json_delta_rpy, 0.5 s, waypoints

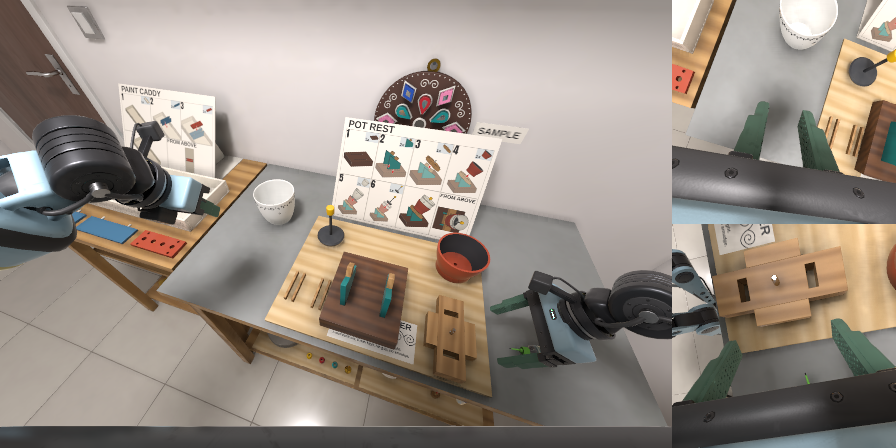R 353 -321 849, 12 44 -89, 96 -28 -1, 92. L 527 254 1015, 52 -10 -85, -19 -98 0, 31. Base. Head 0 47. Camera 179 0 1345, 68 0 -73, 0 -100 0

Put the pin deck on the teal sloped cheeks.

{"right": {"position": {"x": 7.5, "y": 30.5, "z": -62.7}, "rotation": {"roll": -0.4, "pitch": -0.2, "yaw": -1.4}}, "left": {"position": {"x": -0.2, "y": -0.1, "z": 0.1}}, "base": {"forward": 0.0, "left": 0.1, "turn_left": 0.0}}
